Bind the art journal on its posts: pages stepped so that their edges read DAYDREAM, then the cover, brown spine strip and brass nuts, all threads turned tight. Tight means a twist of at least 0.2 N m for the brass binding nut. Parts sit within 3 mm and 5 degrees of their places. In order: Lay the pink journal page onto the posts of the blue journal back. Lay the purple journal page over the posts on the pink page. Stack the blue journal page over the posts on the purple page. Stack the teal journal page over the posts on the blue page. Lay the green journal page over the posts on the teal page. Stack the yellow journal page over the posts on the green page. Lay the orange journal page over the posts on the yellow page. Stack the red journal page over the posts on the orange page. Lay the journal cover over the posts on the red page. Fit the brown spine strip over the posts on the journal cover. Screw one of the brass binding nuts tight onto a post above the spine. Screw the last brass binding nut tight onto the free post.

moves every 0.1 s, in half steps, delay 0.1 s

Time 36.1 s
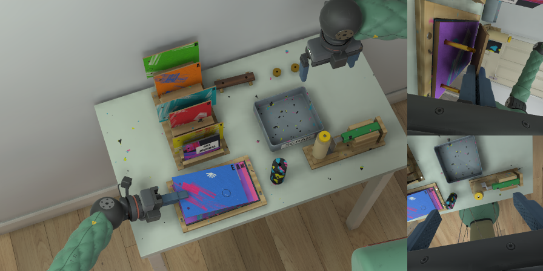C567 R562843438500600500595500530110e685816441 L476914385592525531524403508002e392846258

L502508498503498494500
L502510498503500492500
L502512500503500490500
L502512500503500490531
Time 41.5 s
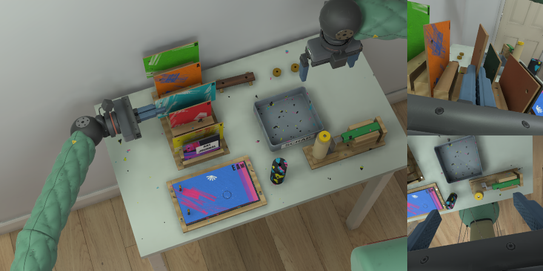C567 R562843438500600500595500530110e685816441 L461890442594500534533506406002e393857301

L502388500e496464499
L502400498
L502436498
L502474498
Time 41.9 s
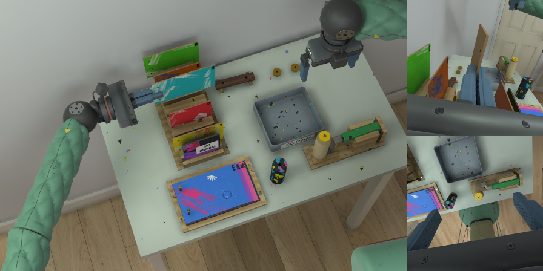C567 R563843438500600500595500530110e685816441 L462870442594500534534506406002e392850299

hold
hold
hold
L504496499
L509496479492500497500
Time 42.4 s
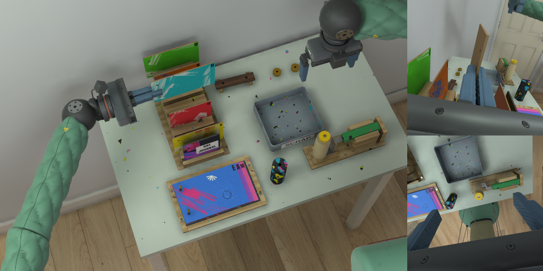C567 R562843438500600500595500530110e685816441 L461870442594500534534506406002e392850299

L518496446479500493500
L520500426471500490500
L520504424467500487500
L519510434465500489500e497492461
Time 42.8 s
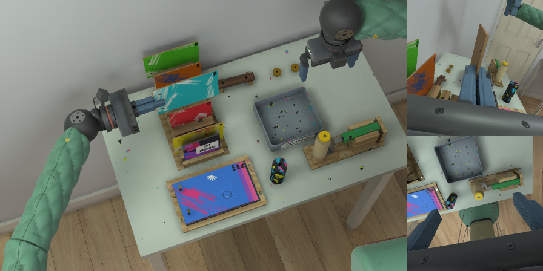C567 R562843438500600500595500530110e685816441 L464870430594500534534489407002e390849287

L518518446465500489500e498488471
L514524456465500489500
L514528459465500491500
L511530461467498491500
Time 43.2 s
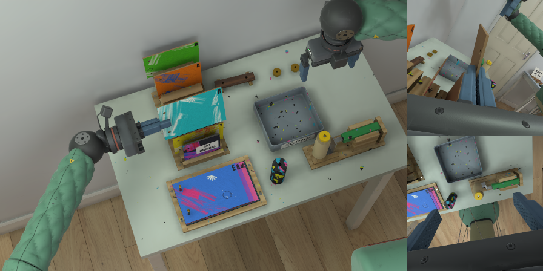C567 R563843438500600500595500530110e685817441 L467875419594501534532461413002e390846278

L511530461467498491500
L511530461467498491500
L513530461465500491500
L513530461465500491500
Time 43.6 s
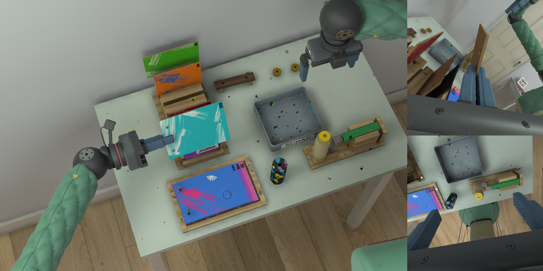C567 R562843438500600500595500530110e685816441 L469882411594504535530439427002e390846272

L511530461465498491500
L513530461467498491500
L511530463467498491500
L511532461465498489500
